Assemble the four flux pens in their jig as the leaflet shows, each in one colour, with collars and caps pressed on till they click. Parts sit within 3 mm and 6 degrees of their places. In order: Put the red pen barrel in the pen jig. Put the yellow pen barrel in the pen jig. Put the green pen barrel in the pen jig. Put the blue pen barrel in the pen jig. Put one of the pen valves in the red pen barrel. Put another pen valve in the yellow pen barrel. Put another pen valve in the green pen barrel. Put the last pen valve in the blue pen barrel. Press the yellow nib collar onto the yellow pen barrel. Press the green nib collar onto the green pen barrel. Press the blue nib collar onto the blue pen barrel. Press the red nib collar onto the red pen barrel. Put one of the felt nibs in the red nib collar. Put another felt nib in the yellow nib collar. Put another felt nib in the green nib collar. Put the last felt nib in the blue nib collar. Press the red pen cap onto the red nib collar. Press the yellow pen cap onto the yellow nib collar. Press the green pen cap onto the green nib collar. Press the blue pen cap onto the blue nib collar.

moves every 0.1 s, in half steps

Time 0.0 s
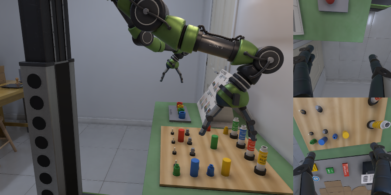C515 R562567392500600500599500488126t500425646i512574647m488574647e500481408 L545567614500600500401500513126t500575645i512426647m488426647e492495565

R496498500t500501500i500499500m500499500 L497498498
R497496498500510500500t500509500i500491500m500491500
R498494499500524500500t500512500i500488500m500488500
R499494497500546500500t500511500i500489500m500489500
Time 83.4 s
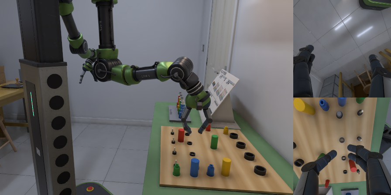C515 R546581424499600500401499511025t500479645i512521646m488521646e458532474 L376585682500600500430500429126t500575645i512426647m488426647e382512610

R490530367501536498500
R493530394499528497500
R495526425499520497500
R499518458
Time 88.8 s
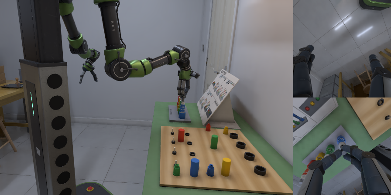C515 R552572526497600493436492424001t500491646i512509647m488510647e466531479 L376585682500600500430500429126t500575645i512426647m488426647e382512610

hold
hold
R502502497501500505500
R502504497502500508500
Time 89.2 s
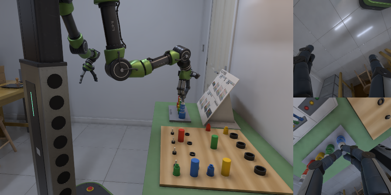C515 R552572525495600493436492424001t500491646i512509647m488510647e467531479 L376585682500600500430500429126t500575645i512426647m488426647e382512610

R504508498502500508500
R501512498
R499516497
R499518497
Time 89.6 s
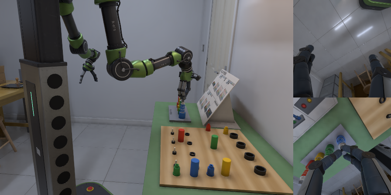C515 R552574526492600494436490424001t500491646i512509647m488510647e468531480 L376585682500600500430500429126t500575645i512426647m488426647e382512610

R499518497
R499518497
R499514497
hold
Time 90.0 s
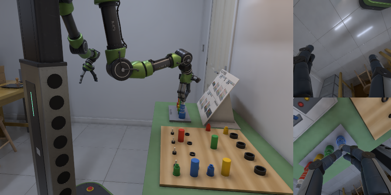C515 R552577525492599494436490424001t500491646i512509647m488510647e468531479 L376585682500600500430500429126t500575645i512426647m488426647e382512610

hold
hold
hold
R499502497t500503498i500498498m500498498
R499504497t500494499i500506499m500506499
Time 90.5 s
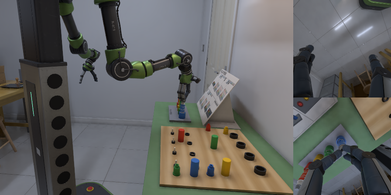C515 R552577525492600494436490424001t500491645i512510647m488510647e468531479 L376585682500600500430500429126t500575645i512426647m488426647e382512610

Rt500484500i500514500m500514500
Rt500482500i500516500m500516500
R499494497i500516500m500515500
R500484493t500493500i500508500m500507500
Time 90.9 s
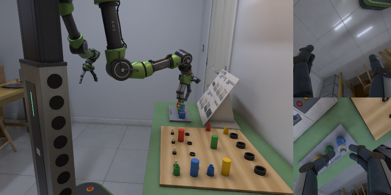C515 R552577525492600494436490424035t500474645i512526647m488526646e468531479 L376585682500600500430500429126t500575645i512426647m488426647e382512610

R498468471500502500500i500503500m500502500
R497456445501506498500
R496458412501510498500
R497470387502512497500
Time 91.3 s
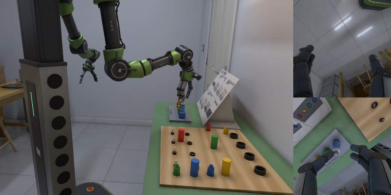C515 R552571516493600495434491426038t500472645i512527647m488527646e465531478 L376585682500600500429500429126t500575645i512426647m488426647e382512610

R501488371502514497500
R509500366502514497500
R524512368500514496500
R541520374500514496500
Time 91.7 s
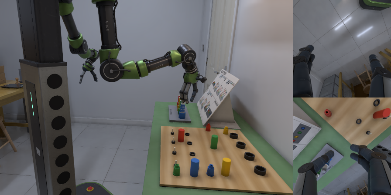C515 R554571495495600497428494431037t500472645i512527647m488527646e460532475 L376585682500600500430500429126t500575645i512426647m488426647e382512610

R566524388500514496500
R588526405500514496500
R607526428502514497500
R619528447502514497500
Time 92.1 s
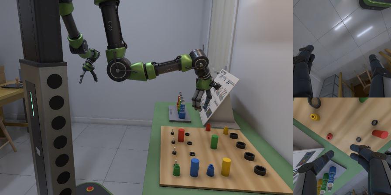C515 R569576481496600498422496437037t500472645i512527647m488527646e470531474 L376585682500600500430500429126t500575645i512426647m488426647e382512610

R624530466501514494500
R626532479501514494500
R618536488501514494500
R605540494501512494500
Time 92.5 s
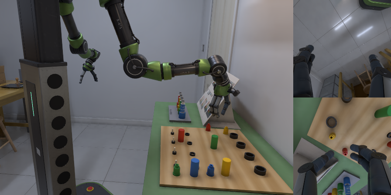C515 R589582477498600500418498443037t500472645i512527647m488527646e487527472 L376585682500600500430500429126t500575645i512426647m488426647e382512610

R577540499
R548536500500506496500
R522524501
hold
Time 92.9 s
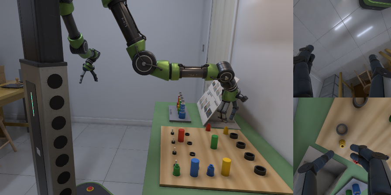C515 R597587477500600500416500446037t500472645i512527647m488527646e496523472 L376585682500600500430500429126t500575645i512426647m488426647e382512610

hold
R498500499500500500500
hold
hold
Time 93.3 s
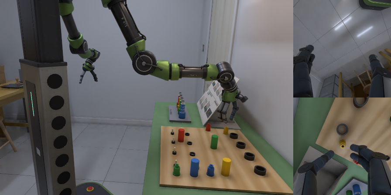C515 R597588477500600500416500446037t500472645i512527647m488527646e497523472 L376585682500600500430500429126t500575645i512426647m488426647e382512610

R498518499t500505500i500495500m500495500
R498538499
R498558499i500495500
R499566497t500505500i500495500m500495500
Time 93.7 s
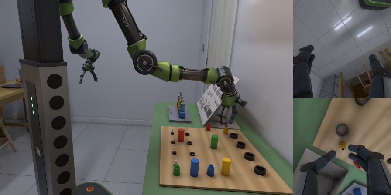C515 R597594477500600500416500446028t500477645i512522647m488522646e498522472 L376585682500600500430500429126t500575645i512426647m488426647e382512610

R499560497t500505500i500495500m500495500
R499546497i500495500
R498526499t500505500i500495500m500495500
Rt500505500i500495500m500495500
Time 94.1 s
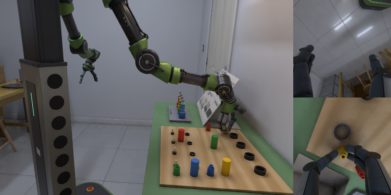C515 R597601477500600500416500446017t500483645i512517647m488517646e500521472 L376585682500600500430500429126t500575645i512426647m488426647e382512610

Ri500495500
Rt500499500i500498500m500501500
Rt500507497i500495498m500495498
Rt500514494i500490496m500490496
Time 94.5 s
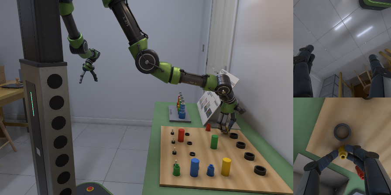C515 R597601477500600500416500446013t500484645i512514647m488515646e500521472 L376585682500600500430500429126t500575645i512426647m488426647e382512610

Rm500489496
R498500499
Ri500490496
hold
R498500499t500512495
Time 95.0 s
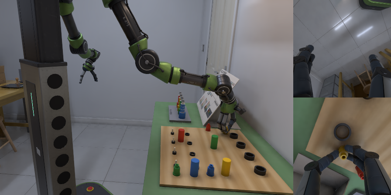C515 R597602477500600500416500446012t500486644i512514646m488515646e500521472 L376585682500600500430500429126t500575645i512426647m488426647e382512610

hold
Rt500513495i500489496m500489496
hold
R498500499m500488496
R498490499t500514494i500488495
R498470499
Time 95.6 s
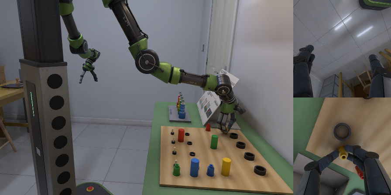C515 R597601477500600500416500446011t500486644i512514646m488514646e500521472 L376585682500600500430500429126t500575645i512426647m488426647e382512610

R498440499t500515494m500488495
R500404500t500515493m500487495
R495380501
R484368504500498500500t500516492i500486494m500486494
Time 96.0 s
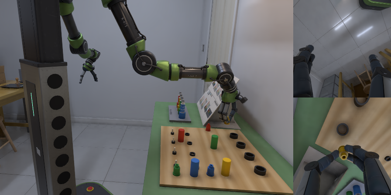C515 R597586478500600500416500446011t500486644i512514646m488514646e496523472 L376585682500600500430500429126t500575645i512426647m488426647e382512610

R461376515500494500500t500516493
R435390527499490502500
R409416542499486502500
R391438552498482503500
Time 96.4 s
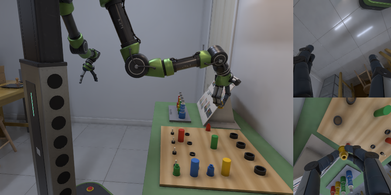C515 R587569482501600499419500441011t500486644i512514646m488514646e489526473 L376585682500600500430500429126t500575645i512426647m488426647e382512610

R380462562498480503500
R378478570500478504500
R382490579501478503500
R390496589501478503500
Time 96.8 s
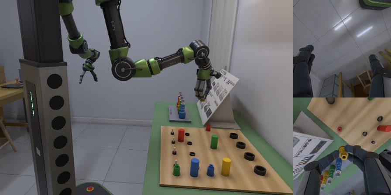C515 R567565494500600498426499432011t500486644i512514646m488514646e473530475 L376585682500600500430500429126t500575645i512426647m488426647e382512610

R402498600499480502500
R417498611498480503500
R434498621499480502500
R450498629501478503500
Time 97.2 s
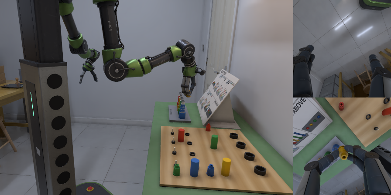C515 R554565513499600497435497424011t500486644i512514646m488514646e464531476 L376585682500600500430500429126t500575645i512426647m488426647e382512610

R468498634501478503500
R482500638501480503500
R495502639499480502500
R504506639499480502500
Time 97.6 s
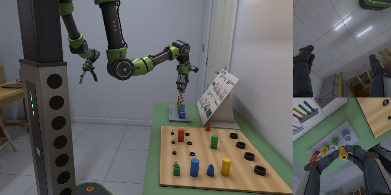C515 R552565535498600495444495417011t500486644i512514646m488514646e469531481 L376585682500600500429500429126t500575645i512426647m488426647e382512610

R512514634499480502500
R514522622502482501500
R513528596502486501500
R509532563502490501500
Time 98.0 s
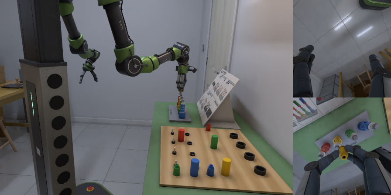C515 R554569555498600495452494412011t500486644i512514646m488514646e478528490 L376585682500600500429500429126t500575645i512426647m488426647e382512610

R506526534
R502516513
hold
Rt500515494m500485494
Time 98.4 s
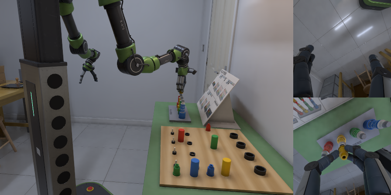C515 R554572558498600495454494411011t500486644i512514646m488514646e480527492 L376585682500600500430500429126t500575645i512426647m488426647e382512610

hold
hold
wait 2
R502498497
hold
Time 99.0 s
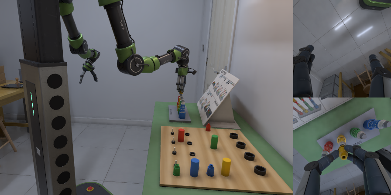C515 R554572558498600495454495411011t500486644i512514646m488514646e480527492 L376585682500600500430500429126t500575645i512426647m488426647e382512610

hold
hold
R500504496502500501500
R500508496502500504500
R500516496
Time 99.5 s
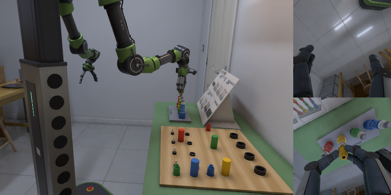C515 R554572558497600495454495411011t500486644i512514646m488514646e480527492 L376585682500600500430500429126t500575645i512426647m488426647e382512610

R500520496
R500524496
R500524496
R499524497
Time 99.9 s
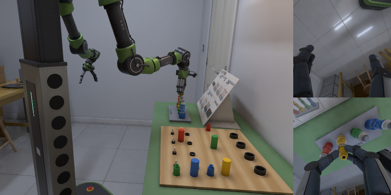C515 R554576557496600496454494411011t500486644i512514646m488514646e480527492 L376585682500600500430500429126t500575645i512426647m488426647e382512610

R501522498
R499520497
R499518497
R499514497
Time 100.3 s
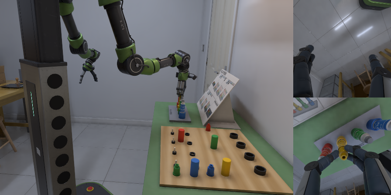C515 R555579557496600496454495411011t500486644i512514646m488514646e480527492 L376585682500600500430500429126t500575645i512426647m488426647e382512610

R499514497
hold
R499510497
R500500496
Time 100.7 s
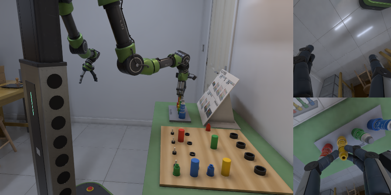C515 R555579558496600496454495411011t500486644i512513646m488514646e480527492 L376585682500600500430500429126t500575645i512426647m488426647e382512610

R499490495
R499488495
hold
hold
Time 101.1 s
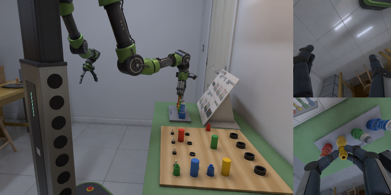C515 R555579557496600496454495411011t500486644i512513646m488514646e480527492 L376585682500600500429500429126t500575645i512426647m488426647e382512610

hold
hold
hold
hold
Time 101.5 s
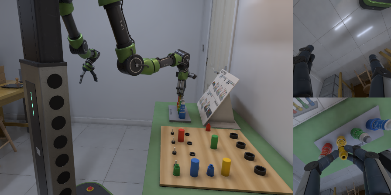C515 R554578557496600496454495411011t500486644i512513646m488514646e480527492 L376585682500600500430500429126t500575645i512426647m488426647e382512610

R501502498t500508497i500493497m500492497
R501506498t500501500i500499500m500499500
Rt500499500i500501500m500501500
Rt500498500i500503500m500503500
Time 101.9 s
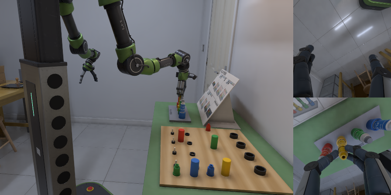C515 R555579557496600496454495411014t500484645i512515646m488515647e480527492 L376585682500600500430500429126t500575645i512426647m488426647e382512610

Rt500497500i500504500m500504500
R499498497t500492500i500508500m500509500 L499498497
R499492497t500489500i500510500m500510500
R499480497t500492500m500507500
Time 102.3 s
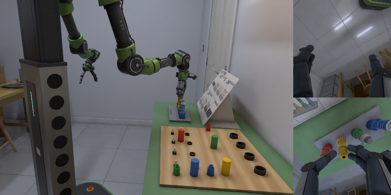C515 R555579557496600496454495411028t500477645i512522646m488523647e480527492 L376585682500600500429500429126t500575645i512426647m488426647e382512610

R498450492
R497422482500504500500
R491418448500514500500
R484432412500526500500
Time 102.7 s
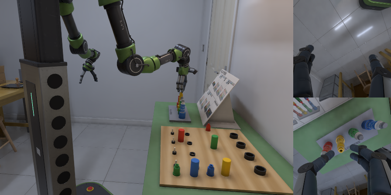C515 R554569555496600496452495413036t500473645i512527646m488526647e479528491 L376585682500600500430500429126t500575645i512426647m488426647e382512610

R477460380500534500500
R476486363498540499500
R474504358498542499500
R474514358498542499500
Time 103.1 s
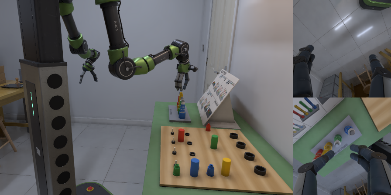C515 R551564535496600497435495424036t500473645i512527646m488526647e469531481 L376585682500600500430500429126t500575645i512426647m488426647e382512610

R474518358498542499500
R474520358499542497500
R474520358499542497500
R473522357498542499500
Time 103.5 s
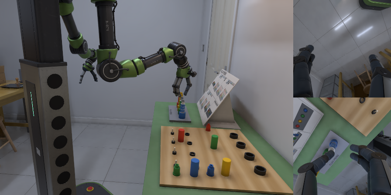C515 R547567512497600498419496442036t500473645i512527646m488526647e455532474 L376585682500600500430500429126t500575645i512426647m488426647e382512610

R473522357498544499500
R473522357498544499500
R474520358498542499500
R474520358498542499500
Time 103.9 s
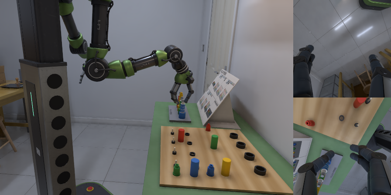C515 R542571489497600499407497463036t500473645i512527646m488526647e444531473 L376585682500600500430500429126t500575645i512426647m488426647e382512610

R475520356498542499500
R474522355498542499500
R475522356498542499500
R473522357497542498500
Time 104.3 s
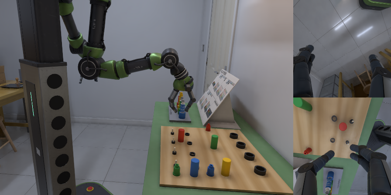C515 R538574466497600500401497486036t500473645i512527646m488526647e439530478 L376585682500600500430500429126t500575645i512426647m488426647e382512610

R474522358497542498500
R475522356497542498500
R476522354498542499500
R475522353498542499500
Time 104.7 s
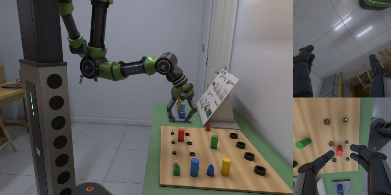C515 R534578443498600500401498510036t500473645i512527646m488526647e441530482 L376585682500600500430500429126t500575645i512426647m488426647e382512610

R475520353498544499500
R474520355498544499500
R474522355498542499500
R475524356498542499500
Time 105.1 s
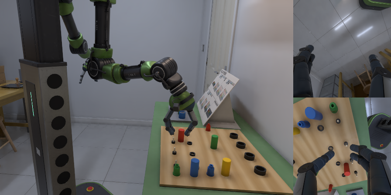C515 R530581420499600501406499534036t500473645i512527646m488526647e449531481 L376585682500600500430500429126t500575645i512426647m488426647e382512610

R477526361498540499500
R479528374497536501500
R483528402497528501500
R489526431497520501500
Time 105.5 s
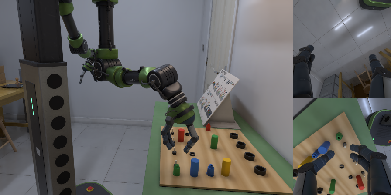C515 R527585400500600501415499553036t500473645i512527646m488526647e457532474 L376585682500600500430500429126t500575645i512426647m488426647e382512610

R494518459
hold
hold
R499500497
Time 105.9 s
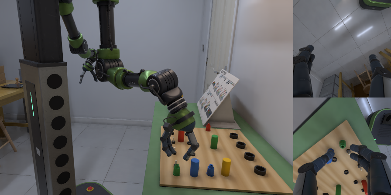C515 R526588395500600500418500557036t500473645i512527646m488526647e458532472 L376585682500600500429500429126t500575645i512426647m488426647e382512610

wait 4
R498502499
hold
hold
R500518500t500504500i500496500m500495500
R500538500
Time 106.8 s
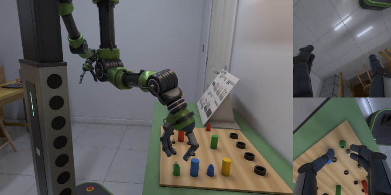C515 R526588395500600500418500557035t500474645i512526646m488525647e458532472 L376585682500600500430500429126t500575645i512426647m488426647e382512610

R500558500i500496500m500495500
R500568500t500504500i500496500m500495500
R501562498i500496500m500495500
R498548499t500504500i500496500m500495500
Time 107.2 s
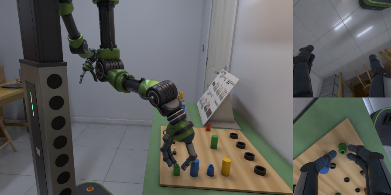C515 R526598395499600500418499557024t500479645i512521646m488519647e459532472 L376585682500600500430500429126t500575645i512426647m488426647e382512610

R498528499t500504500i500496500m500495500
R498514499i500496500m500495500
Rt500504500i500496500m500495500
Rt500504501i500496501m500495500
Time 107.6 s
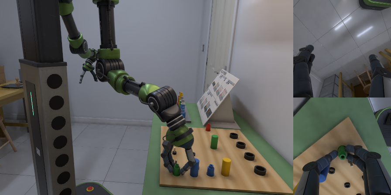C515 R526602395500600500418500557015t500483645i512516646m488514647e459532471 L376585682500600500430500429126t500575645i512426647m488426647e382512610

Rt500499501i500496501m500499500
Rt500501500i500499500m500498499
R499490497t500508496i500494497m500493497
R499470497t500516493i500490495m500488495
R502442508500496500500t500514494i500491496m500489496
